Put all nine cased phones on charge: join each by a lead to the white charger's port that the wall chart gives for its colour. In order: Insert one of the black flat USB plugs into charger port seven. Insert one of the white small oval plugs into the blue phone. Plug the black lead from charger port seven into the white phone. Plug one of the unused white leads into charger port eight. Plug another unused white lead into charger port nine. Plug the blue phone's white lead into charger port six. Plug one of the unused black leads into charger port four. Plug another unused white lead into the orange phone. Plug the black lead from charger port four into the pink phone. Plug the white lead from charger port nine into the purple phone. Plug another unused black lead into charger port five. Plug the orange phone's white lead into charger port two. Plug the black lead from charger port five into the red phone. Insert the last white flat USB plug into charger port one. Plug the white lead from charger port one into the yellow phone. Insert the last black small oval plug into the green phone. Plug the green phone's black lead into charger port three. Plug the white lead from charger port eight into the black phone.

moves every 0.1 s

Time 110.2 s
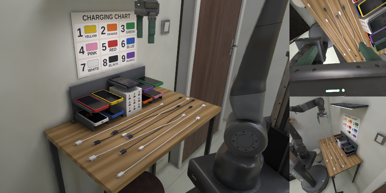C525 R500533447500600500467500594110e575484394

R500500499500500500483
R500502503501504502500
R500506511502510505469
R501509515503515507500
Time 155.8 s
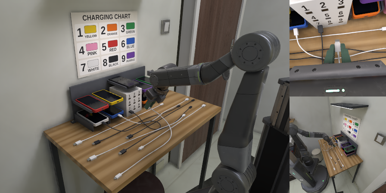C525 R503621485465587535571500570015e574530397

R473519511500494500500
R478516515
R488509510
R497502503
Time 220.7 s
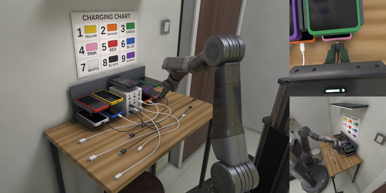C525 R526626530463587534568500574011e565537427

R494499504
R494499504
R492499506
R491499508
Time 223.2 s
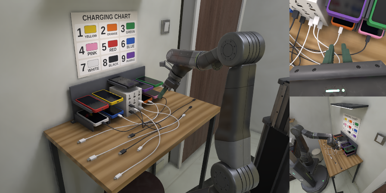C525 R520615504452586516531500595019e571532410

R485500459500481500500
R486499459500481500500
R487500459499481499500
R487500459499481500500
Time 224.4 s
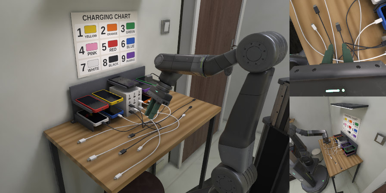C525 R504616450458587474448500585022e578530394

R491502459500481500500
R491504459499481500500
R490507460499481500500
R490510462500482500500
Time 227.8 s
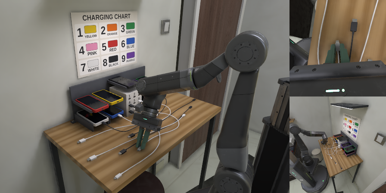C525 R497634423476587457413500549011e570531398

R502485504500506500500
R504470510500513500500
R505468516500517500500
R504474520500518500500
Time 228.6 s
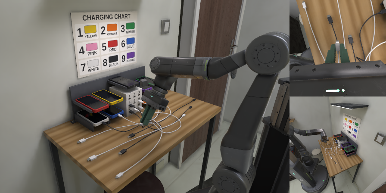C525 R500615440458587473446500584011e581530390

R504485529501519500500
R505486529501519500500
R506487530500519500500
R506488531500519500500
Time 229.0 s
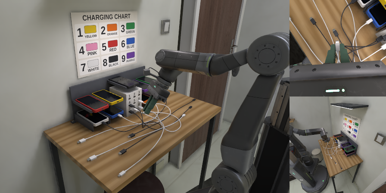C525 R502609453452587486472500596011e582530389

R506489531500519500500
R507489531501519500500
R508490531501519500500
R509491530500519500500
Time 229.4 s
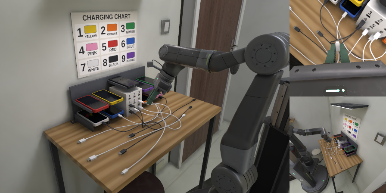C525 R505604467450587500501500600011e582530390

R510492531500519500500
R511493531501519500500
R512495531501519500500
R513496531500519500500
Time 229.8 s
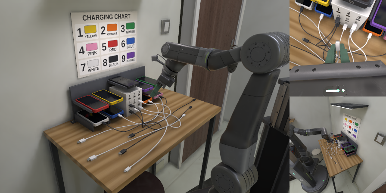C525 R510602481452586515529500596011e580530391

R513497531500519499500
R513498531501519499500
R513499531501519500500
R512501531501519500500
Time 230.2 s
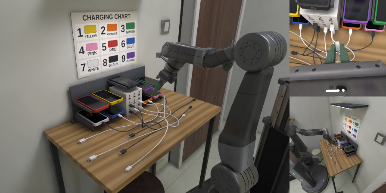C525 R515601494457587526552500585011e577530395

R508507533500516500500
R502512534500512500500
R492515529501507500500
R484515521
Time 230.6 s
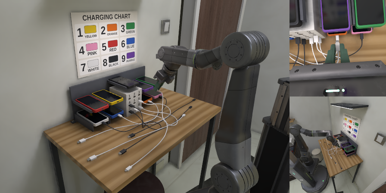C525 R515607509463587534567500574011e571531405

R487509510
R495503502500500500500
hold
hold
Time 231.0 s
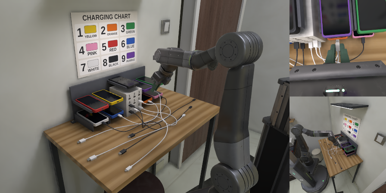C525 R512608511463587534568500574011e569532409

R498500502
R495500504
R494500505
R494499504
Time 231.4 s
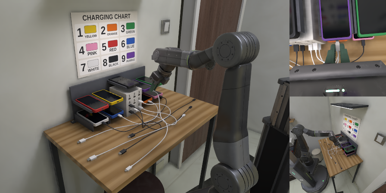C525 R511609513463587534568500574011e567532410

R493499505
R492499506
R491499507
R491499508
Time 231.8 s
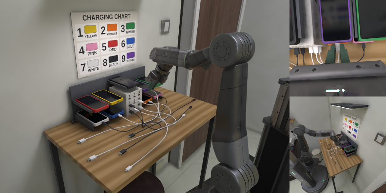C525 R509609514465588532568500574011e565533413

hold
hold
R497500502
R501499499
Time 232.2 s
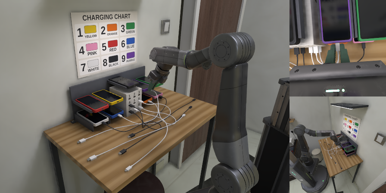C525 R509609514465588532568500574011e565533413

R501499498
R501499498
hold
hold
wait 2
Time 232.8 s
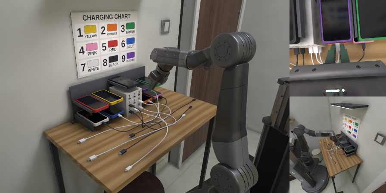C525 R509609514463587534568500574011e566533412

R501498498
hold
R501499498
hold
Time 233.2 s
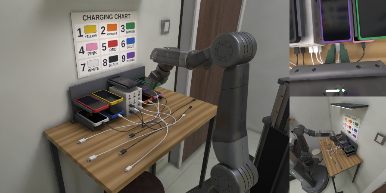C525 R509608514463587534568500574011e566533412

hold
R500499499500500500510
R500499499500500500508
hold
hold
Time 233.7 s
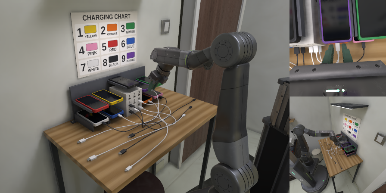C525 R509608514463587534568500574021e566533412

R501497497501499500500
R503486489501495500500
R504475479500491500500
R501476473500487500500
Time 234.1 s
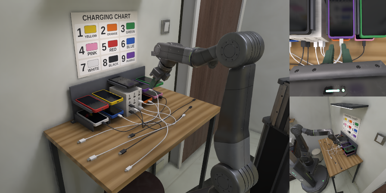C525 R510601508460587531560499580019e569532407

R495485471500483500500
R490492470499481500500
R488495469499481500500
R487498469500481500500
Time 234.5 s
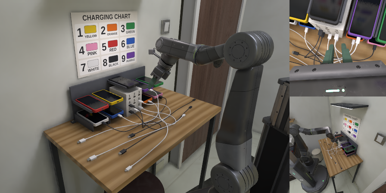C525 R507598497454587520539500592019e572531402

R486500470500481500503
R486502470500481500500
R488504470500482500504
R489506469499482500500
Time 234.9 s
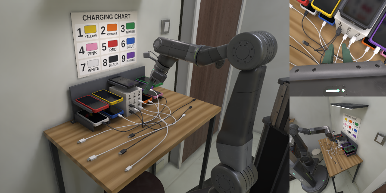C525 R500600482451587505508499600023e574531399

R489507469499481500504
R489509470500481500500
R490510470500481500500
R492511471499482500500
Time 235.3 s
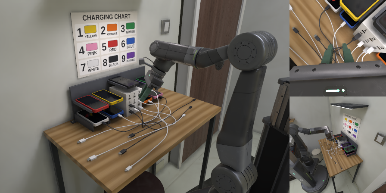C525 R496604469451587490480500598024e574531398

R493512471499482500500
R493514471500481500500
R493515471500481500500
R493516473500481500500
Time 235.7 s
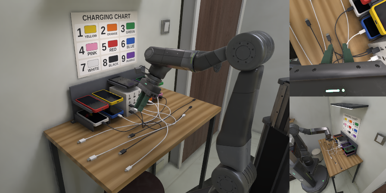C525 R493610457456587477453500588024e572531399

R493517474500482500500
R493518474499482500500
R494519476499482500500
R494522480500486500500
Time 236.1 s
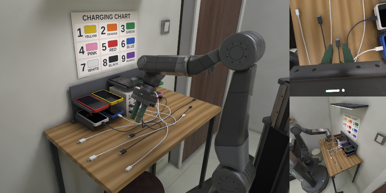C525 R490618448463587466433500574024e568531401

R494521484500491500500
R496513491
R499504497500499500500
hold
hold
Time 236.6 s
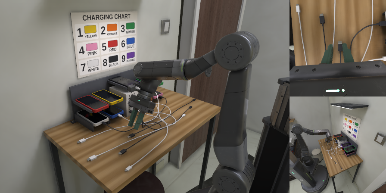C525 R488624443466587464427501568024e565532403

hold
hold
R500500500
hold
R500500500
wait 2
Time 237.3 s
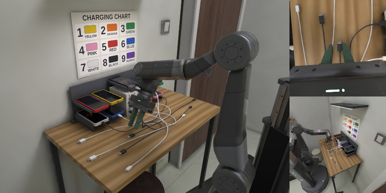C525 R488624444466587464427500569024e565532403

R498513501500502500500
R497525502500505500500
R498523502
R500514500
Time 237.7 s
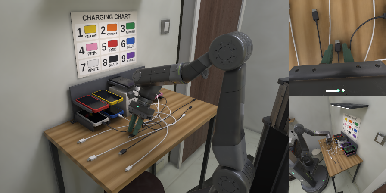C525 R487632445465587465430501572024e562532406

R500508500
R500506499
hold
R501501499
R501500499500500500476
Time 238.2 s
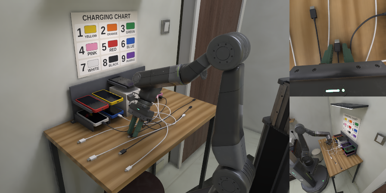C525 R487634445465587465430500572024e561533407

hold
hold
hold
hold
hold
